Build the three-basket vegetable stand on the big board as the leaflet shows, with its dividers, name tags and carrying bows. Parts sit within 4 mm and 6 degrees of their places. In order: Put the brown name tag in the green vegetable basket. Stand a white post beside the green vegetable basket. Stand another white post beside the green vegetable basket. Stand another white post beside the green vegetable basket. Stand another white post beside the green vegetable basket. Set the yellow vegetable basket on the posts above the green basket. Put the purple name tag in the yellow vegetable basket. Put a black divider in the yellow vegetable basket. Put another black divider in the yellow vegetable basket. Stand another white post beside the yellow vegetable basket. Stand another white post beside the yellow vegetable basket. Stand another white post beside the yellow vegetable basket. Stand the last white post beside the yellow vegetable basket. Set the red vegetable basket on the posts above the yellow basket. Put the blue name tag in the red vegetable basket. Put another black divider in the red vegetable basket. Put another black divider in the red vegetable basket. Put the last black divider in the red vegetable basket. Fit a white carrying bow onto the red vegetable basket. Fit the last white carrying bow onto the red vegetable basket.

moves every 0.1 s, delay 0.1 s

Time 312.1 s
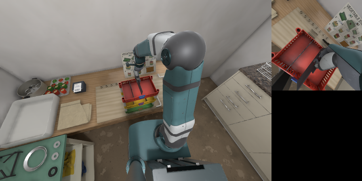C558 R506641359516576437483565574000t520556614i520542564m505543612e530536300 E496558

R500505500
R500503501
R500502502
R499501502
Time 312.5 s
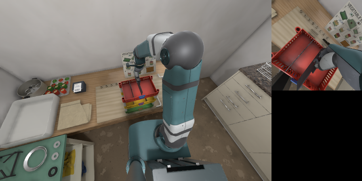C558 R506643359516576437483565574000t520556614i520542564m505543612e529536301 E496558

R499501501
R500500501
hold
hold
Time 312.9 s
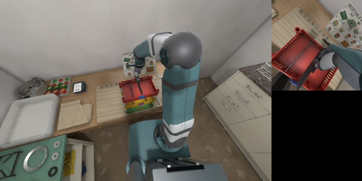C558 R506644360516576437483565574000t520556614i520542564m505543612e529537302 E496558

hold
R500501500501500500500
R500501500502500501500
R500502500
R500503499502500501500
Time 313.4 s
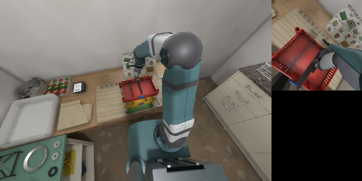C558 R506644359515577438482564575000t520556614i520542564m505543612e529536301 E496558

R500504499502501501500
R501504499502501501500
R501505499502500501500
R500506499502500501500
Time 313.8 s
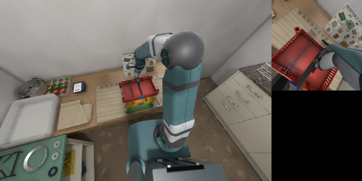C558 R506646359514578440482562576000t520556614i520542564m505543612e530536301 E496558

R499509499502500501500
R500511499
R499512499501500500500
R499512500
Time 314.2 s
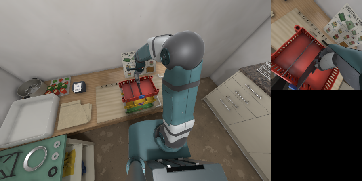C558 R506650359514580442482560578000t520556614i520542564m505542612e529536301 E496558

R499510500
R500509500
hold
hold
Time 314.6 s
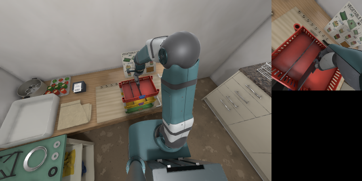C558 R505654359513580442482559578000t520556614i520542564m505542612e529537303 E496558

R500501500
hold
hold
hold
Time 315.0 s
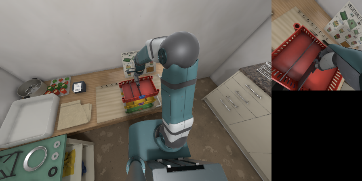C558 R505654359513580442482559578000t520556614i520542564m505542612e528537303 E496558

Rt505499500m500498499
Rm500497499
Rm500496499
Rt504500500
Rt506500500
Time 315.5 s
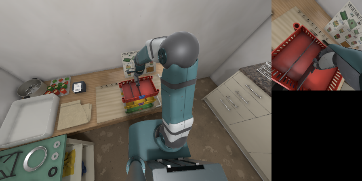C558 R505654358513580442482559578000t525555615i520541564m505539611e528538303 E496558

Rt507500500m500501500
Rt506499500m500502501
Rt506499500m500502501
Rt505500499
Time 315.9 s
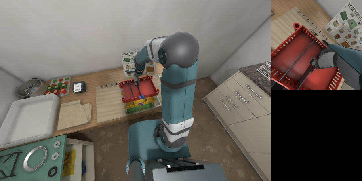C558 R505654358513580442482559578000t533554615i520541564m505540612e528537303 E496558

Rt505500499m500501500
Rt504500499
Rt504500499
R500498500t503500499
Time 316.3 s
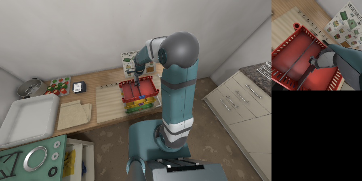C558 R505654358513580442482559578000t539554613i520541564m505541612e528537303 E496558

R500489500t503500500
R501478501
R502472505500503500500t501500500
R504472512500508500500
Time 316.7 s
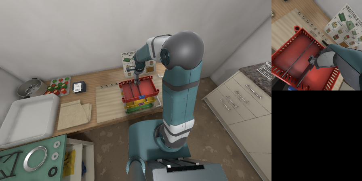C558 R505648359513581442482559579000t542554613i520541564m505541612e529536300 E496558

R507481525500516500500
R509492537499523500500
R510504543499526500500
R509514544500527500500
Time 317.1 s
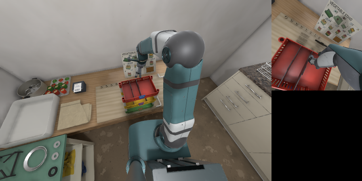C558 R508641371497580440504560580000t542554613i520541564m505541612e531537303 E496558

R508523543500528500500
R507531542500528500500
R506538540500527500500
R506542536501526500500
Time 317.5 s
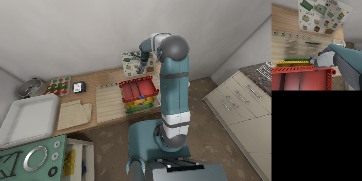C558 R510652390473579445536561571000t542554613i520541564m505541612e531547318 E496558

R506544532501525500500
R506546530501525500500
R505547529501524500500
R504548528501523500500
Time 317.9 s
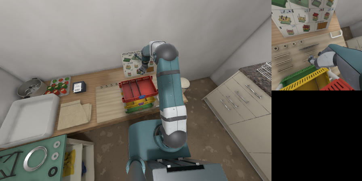C558 R512673406454579461562561550000t542554613i520541564m505541612e532566335 E496558

R504549527501522500500
R504549525502521500500
R504550523502520500500
R503549519501517500500
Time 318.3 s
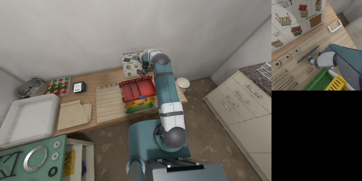C558 R514691416445580475573560532000t542554613i520541564m505541612e532581342 E496558

R502542513501511500500
R500531508501506500500
R500517503501503500500
hold
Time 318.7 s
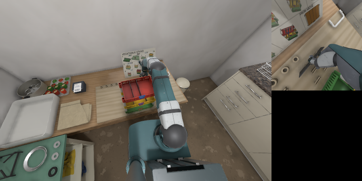C558 R514708422442580484577560521000t542554613i520541564m505541612e532599347 E496558

hold
hold
hold
R500507500
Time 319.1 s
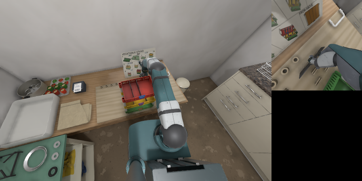C558 R514708422442580485577560521000t542554613i520541564m505541612e532599347 E496558

R501514500500501500500
R501517500
R501517500
R501516500
